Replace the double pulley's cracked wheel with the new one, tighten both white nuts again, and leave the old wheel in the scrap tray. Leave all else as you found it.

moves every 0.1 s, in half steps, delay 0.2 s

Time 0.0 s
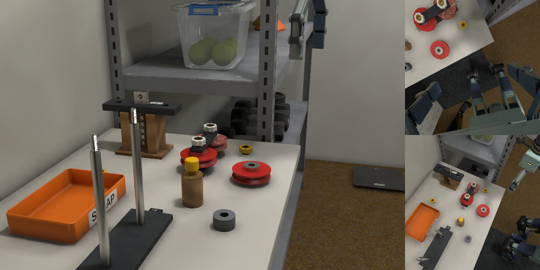C519 R555536484500600500549499587138e634442454

hold
B502502500
B508507500
B515515500
B523522500
B529527500
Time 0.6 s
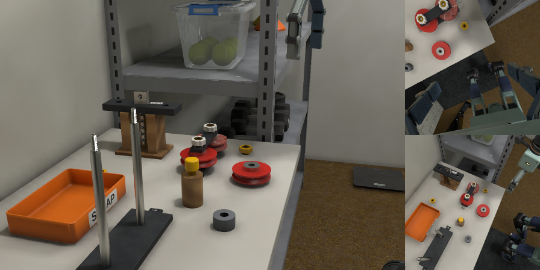C519 R552535483500600500549500587138e632442454

B533531500
B534533500
B534533500
B533532501
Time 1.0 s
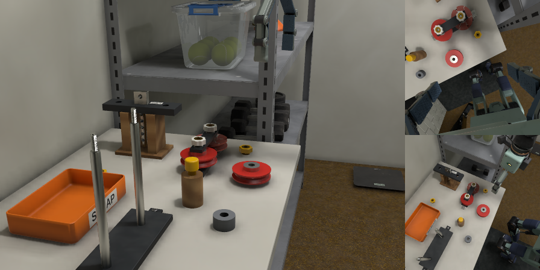C519 R535536479500600500549500587138e616442450

B530529501
B525524500
B519517500
B511510500
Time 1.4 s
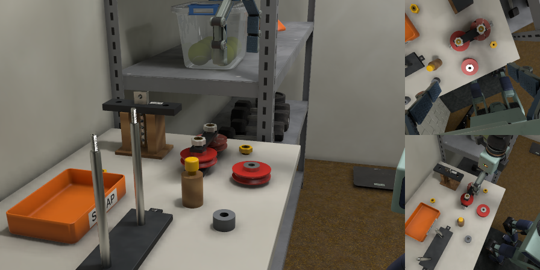C519 R516536474501600500549499587138e597442445

hold
hold
hold
hold
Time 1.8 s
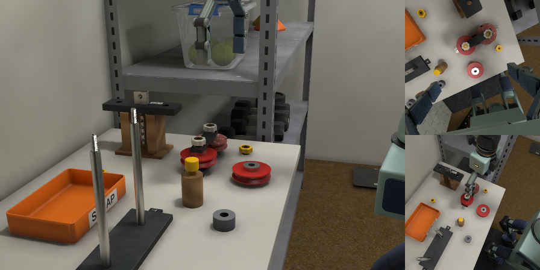C519 R511536473501600500549499587138e590443443

hold
hold
R497506500500526500460
R493516501500556500460
R487530504500582500460
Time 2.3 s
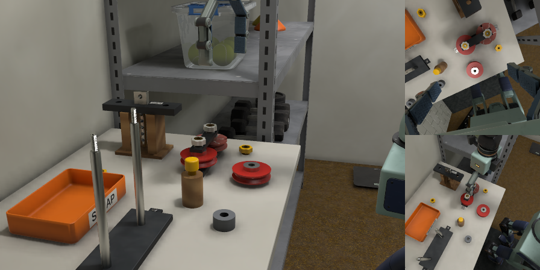C519 R511536473500600500549499587138e590442443

R481542506500602500460
R476554506499612501460
R471564507499612501460
R470568509500612500460
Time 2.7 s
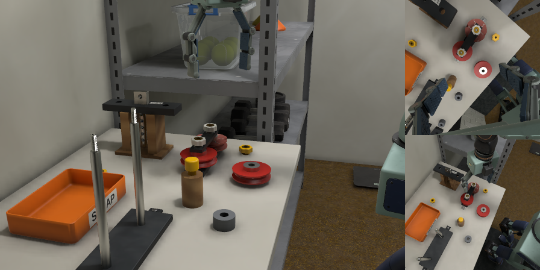C519 R509541474501600500589499547106e586443444

R471570507500612500467
R473566506501612501500
R479560506501614501500
R481548504500614500500
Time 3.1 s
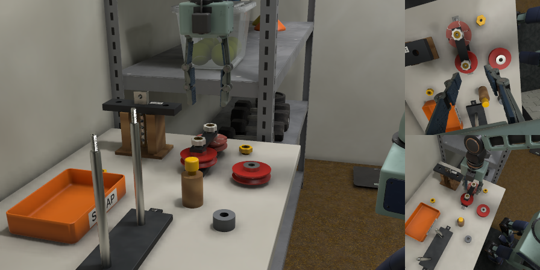C519 R502556475501600500594499465048e574447446

R487538504500608500500
R491524502501582501500
R497514500501552501500
R500506500500524500500
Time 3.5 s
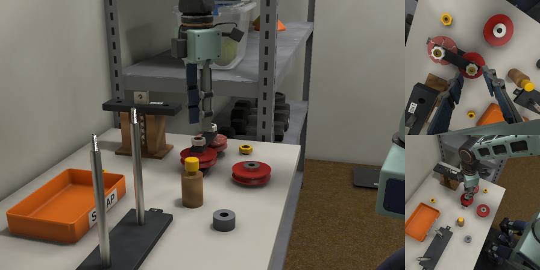C519 R499566476501600500545499411044e565450445

hold
hold
hold
R500514500
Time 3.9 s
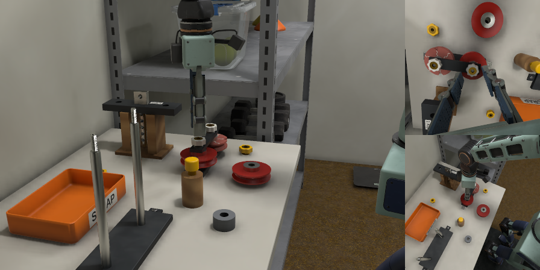C519 R498569477500600500512500401044e563451444

R500528500
R500532500500502500500
R500528500
R500518500
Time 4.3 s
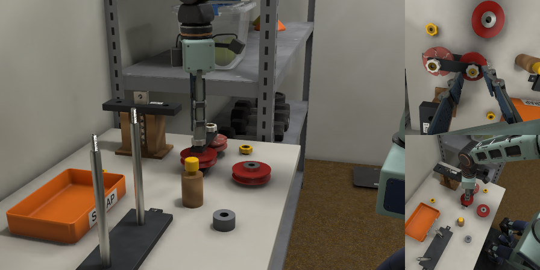C519 R498572477500600500513500401044e562452444

R500510500
R500504500
R500502500
hold
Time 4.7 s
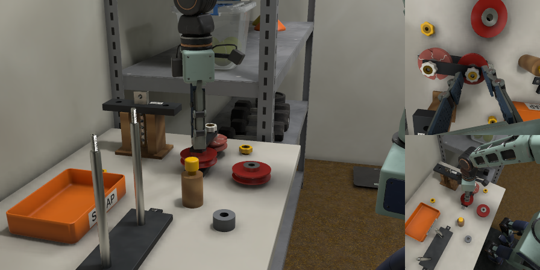C519 R498576476500600500512500401044e559453444

R500500500500500500476
hold
hold
hold
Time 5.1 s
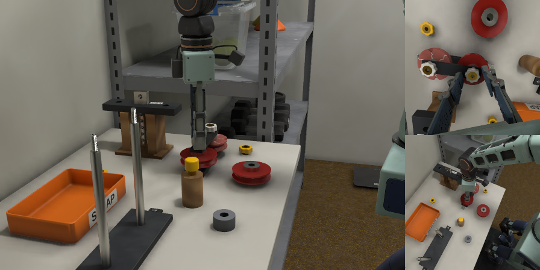C519 R498577476500600500512500401039e559453444

hold
hold
hold
R500500500500500500490
hold
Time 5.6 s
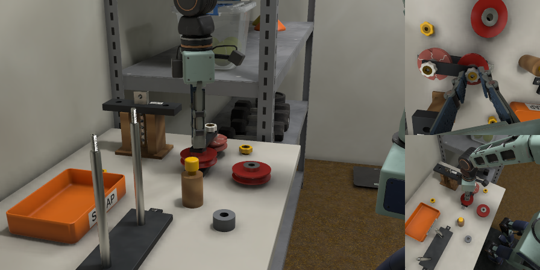C519 R498577476500600500512500401028e559453444

hold
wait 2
R500500500500484500500
R500500500500462500500
R500500500500430500500
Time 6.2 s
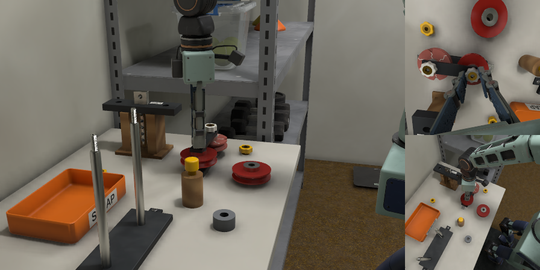C519 R498577476500600500512500401028e559453444

R500500500500404500500
R500500500500392500500
R500500500499388501500
R500500500499388501500
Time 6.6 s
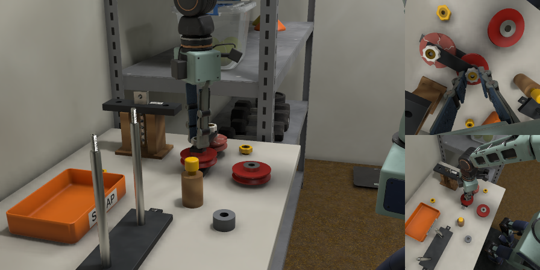C519 R498577476500600500556500417028e560453447

R500500500500390500500
R500500500500390500500
R500500500499390501500
R500500500499388501500
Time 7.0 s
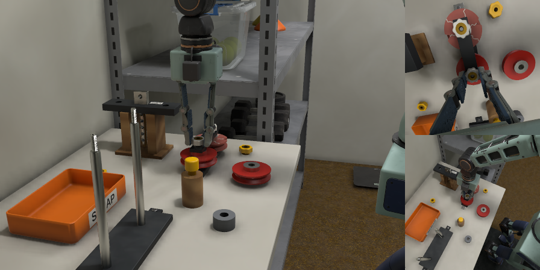C519 R498577476500600500599500487028e562453452

R500500500500390500500
R500500500499392501500
R500500500499390501500
R500500500500388500500
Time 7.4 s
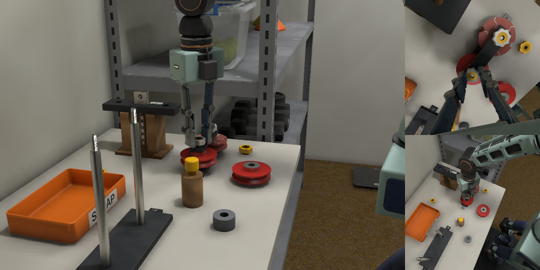C519 R498576476500600500577499564028e564453456

R500500500500390500500
R500500500499390501500
R500500500500388500500
R500500500500390500500
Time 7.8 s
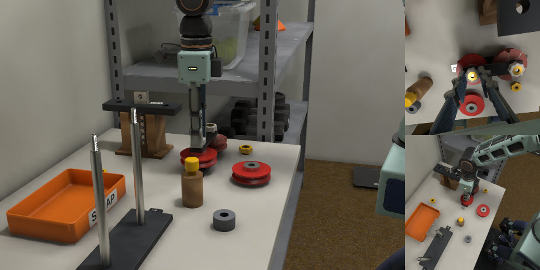C519 R498576476500600500516499599028e565453461

R500500500500390500500
R500500500500390500500
R500500500500390500500
R500500500500388500500
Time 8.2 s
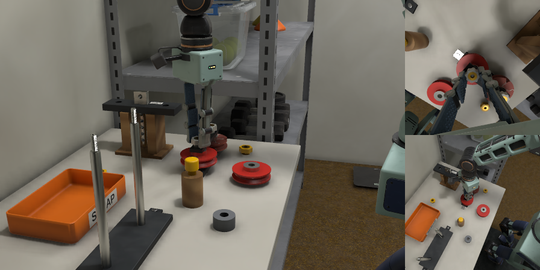C519 R498576477500600501430500571028e567454466

R500500500500390500500
R500500500500396500500
R500500500500410500500e510512534
R500500500500446500500
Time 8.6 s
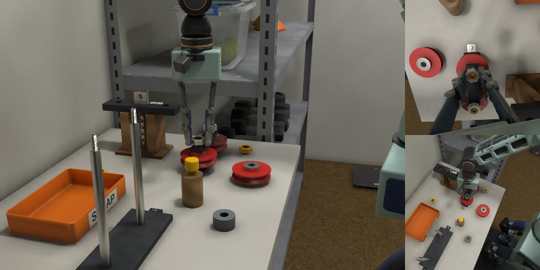C519 R498576477500600501400500507028e569455472

R500500500500480500500
hold
hold
R500500500500510500510
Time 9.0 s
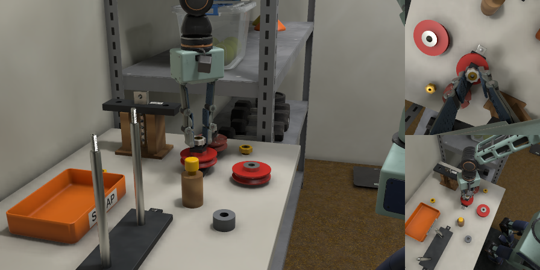C519 R498576477500600501411500455028e570457476

R500500500500524500500
R500500500500558500500
R500500500500592500500
R501500499500608500500
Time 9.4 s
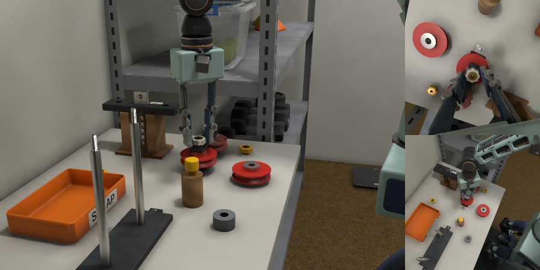C519 R498576477500600500407500462038e570457476

R500498500500610500500
R500500500500612500500
R500500500499612499500
R500500500499610499500
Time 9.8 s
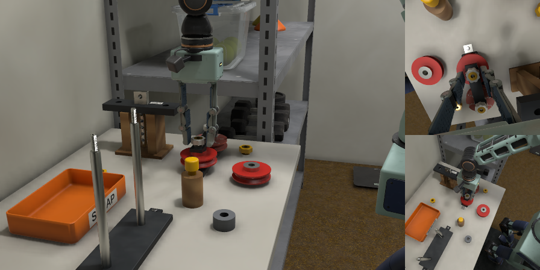C519 R498576477500600500406500535038e568455469

R500500500500608500500
R499500499500610500500
R500498500500612500500
R499500501500612500500
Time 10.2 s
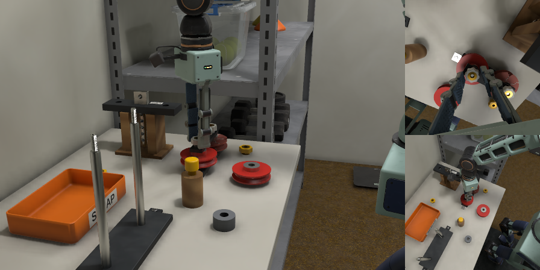C519 R498576477500600500463500593038e566454464

R500500500500610500500
R500500500499610499500
R500500500499610499500
R500500500501610499500
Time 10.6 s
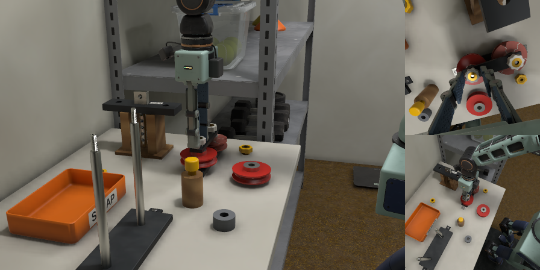C519 R498576477500600500544500590038e565453458

R500500500501610499500
R500500500500612500500
R500500500500610500500
R500500500500610500500
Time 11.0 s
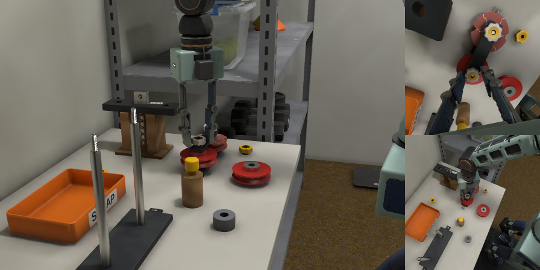C519 R498576476500600500596500528038e563453453

R500500500500610500500
R500500500500606500500
R500500500500594500500
R500500500500566500500
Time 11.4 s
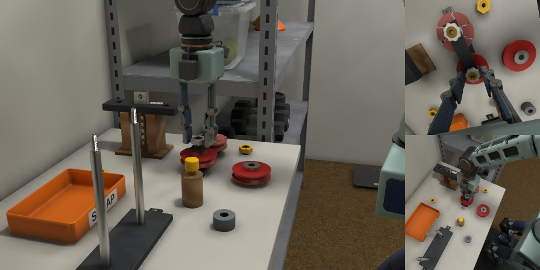C519 R498576477500600500586500448038e561453449

R500500500500538500482
R500500500500520500500
R500502500500506500500
R500502500500486500500
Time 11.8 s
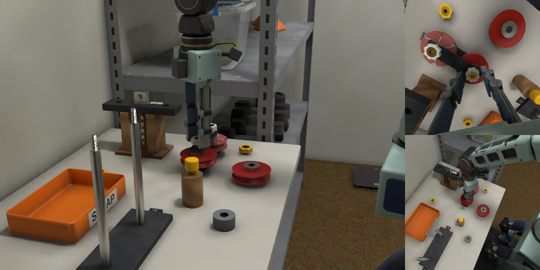C519 R498576477500600500549500413037e560453446

R500500500500464500500
R500500500500432500500
R500500500500402500500
R500500500500390500500
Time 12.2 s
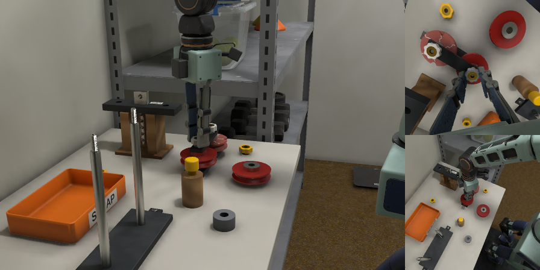C519 R498576476500600500556500417028e560453446

R500500500500388500500e510498529
R500500500501388501500
R500502500501390501500
R499502501500390500500
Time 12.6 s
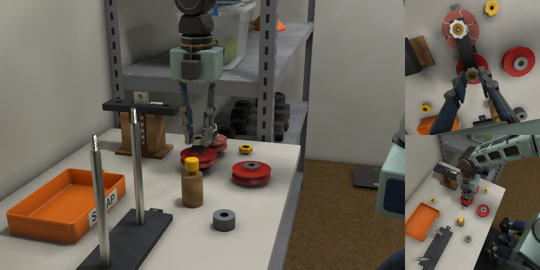C519 R498576476500600500598500481028e562453451

R499502501500390500500
R499500501500388500500
R499500501500388500500
R499500501500388500500
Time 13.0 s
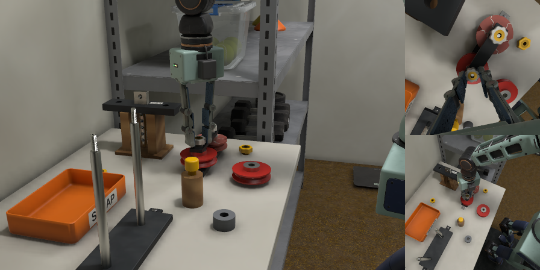C519 R498576476500600500581500559028e564453456

R499500501499390501500
R500500500499390501500
R500500500499388501500
R499500499499388501500
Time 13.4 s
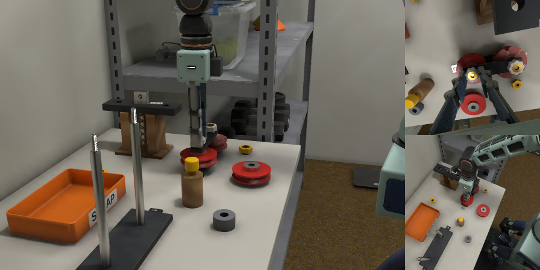C519 R498576476501600500510500599028e565453460

R499500499499388501500
R499500499499390501500
R499500499499390501500
R499500499499388501500
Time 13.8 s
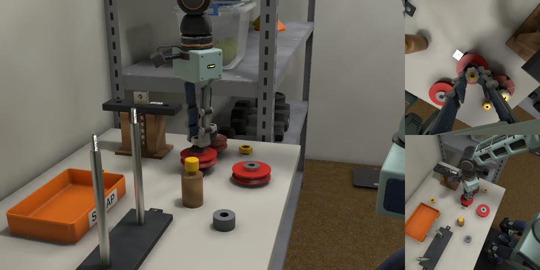C519 R498576477501600500433500574028e567454465

R500500500499388501500
R500500500499392501500
R501500499499402501500
R501500499499438501500e509508524
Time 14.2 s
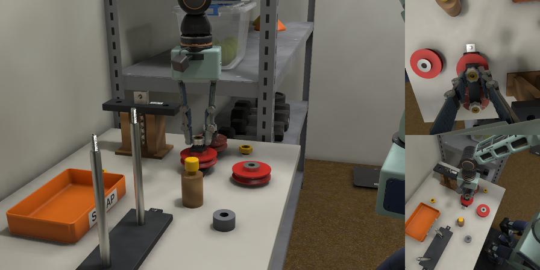C519 R498576477501600500401501510028e569455471

hold
hold
R501500499499510501510
R501500499499524501500
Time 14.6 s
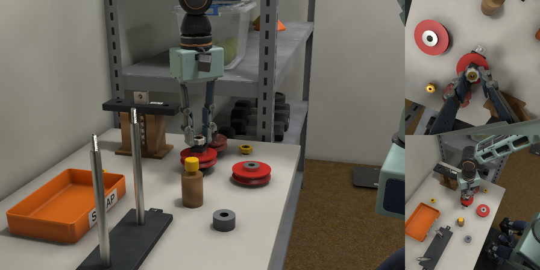C519 R498576477501600501411501455028e570457476

R501500499500556500500
R500502500500586500500
R497500500500598500500
R500500500500604500500
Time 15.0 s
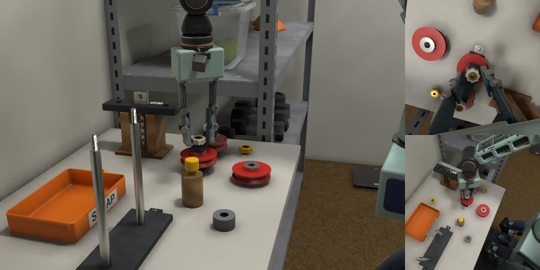C519 R498576476500600500403500475038e570456474

R500500500500602500500
R500500500500602500500
R500500500500602500500
R500500500500602500500
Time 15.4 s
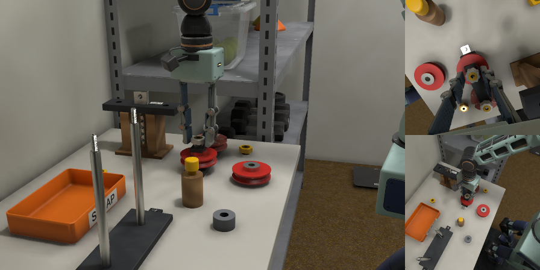C519 R498576476500600500408500539038e568454468

R500498500500602500500
R500498500499602499500
R500500500499602499500
R499502501500602500500
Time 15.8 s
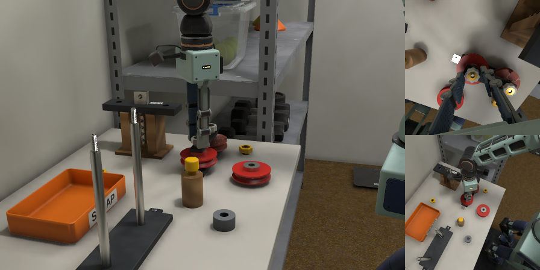C519 R498576476500600500470500595038e566453462

R500500500500602500500
R500500500500602500500
R500500500500602500500
R500500500500602500500
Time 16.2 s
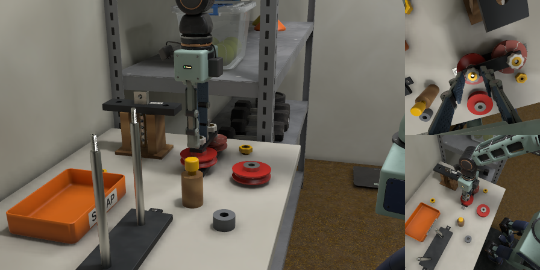C519 R498576476500600500536500593038e565453458

R500500500500602500500
R500500500500600500500
R500500500499602499500
R500500500499604499500
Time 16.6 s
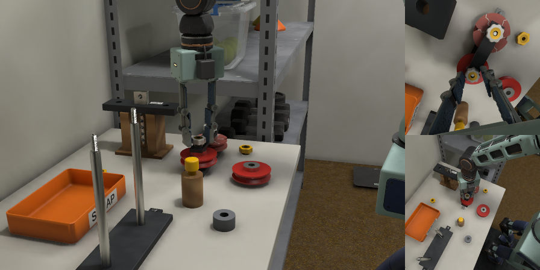C519 R498576477500600500594500533038e563452454

R500500500501604499500
R500500500501602499500e495500486
R500500500500594500500
R499500501500588500500
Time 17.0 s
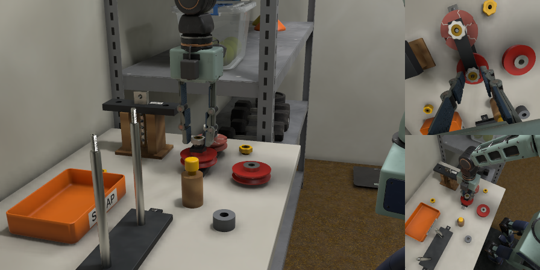C519 R498576477500600499594500467038e561453449

R499500499500562500500
R500500500500538500482
R501500501500520500500
hold
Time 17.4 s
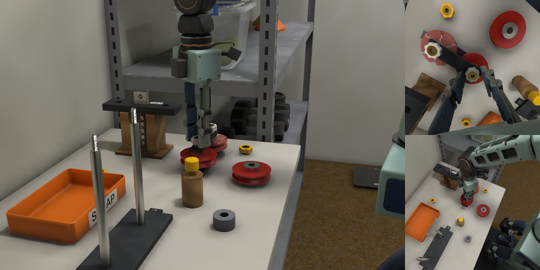C519 R498576476500600500550500413038e560453447

R500500500500486500500
R500500500500466500500
R500500500501436501500
R500500500500410500500
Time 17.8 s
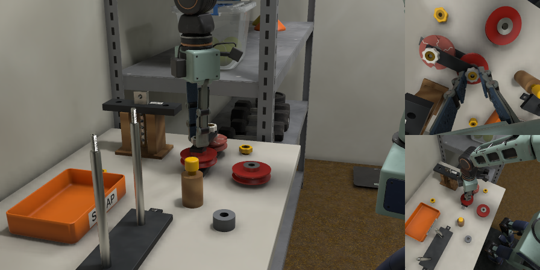C519 R498576476500600500545500411028e560453446

R500500500500400500490
R500500500500398500500
R500500500500396500500
R500500500500396500500
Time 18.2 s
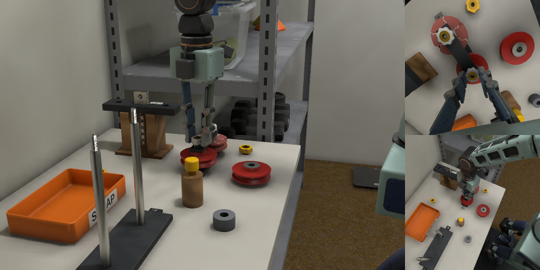C519 R498576476500600500588500452028e562453449

R500500500500398500500
R500500500500396500500
R500500500499396501500
R500500500499396501500
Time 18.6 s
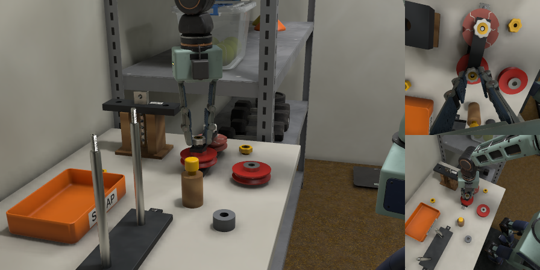C519 R498576476501600500596499526028e563453454

R500500500500396500500
R500500500500396500500
R500500500499398501500
R500500500499398501500
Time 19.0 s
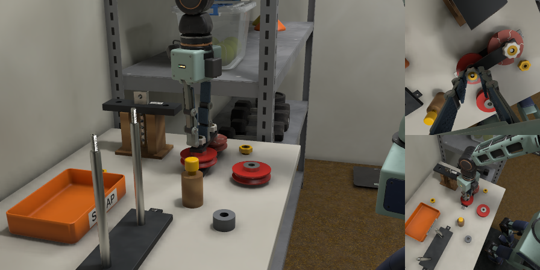C519 R498576476501600500550499587028e564453458

R500500500499396501500
R500500500499396501500
R500500500499396501500
R500500500499396501500
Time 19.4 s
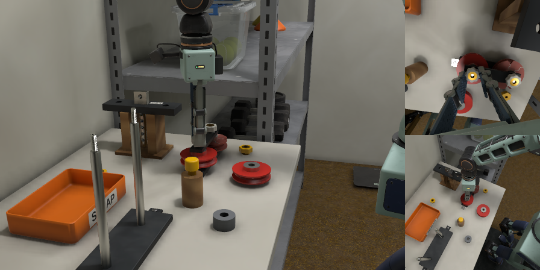C519 R498576477501600500476500597028e566453462

R500500500500398500500
R500500500500396500500e510508532
R500500500499396501500
R500500500499396501500
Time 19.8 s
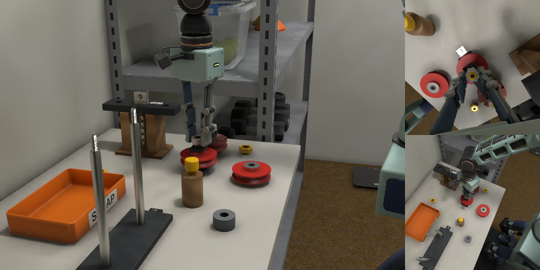C519 R498576477500600501420500560028e567454467

R500500500500400500500
R500500500500410500500
R500500500499444501500
hold
